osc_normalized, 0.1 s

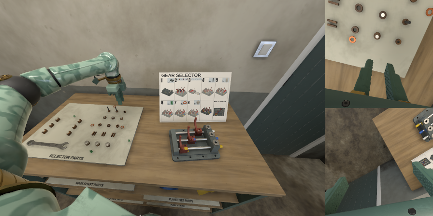R 516 -368 481, 0 0 -100, 0 100 0, 110. L 504 424 149, -1 -1 -100, 95 32 -1, 22. Base. Camera 136 31 524, 70 27 -66, 36 -93 0

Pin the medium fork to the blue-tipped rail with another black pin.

[0.000, 0.000, 0.000, 0.000, 0.000, 0.000, -1.00, 0.027, 0.144, 0.001, -0.010, 0.001, -0.007, 0.61, 0.000, 0.000, 0.000]
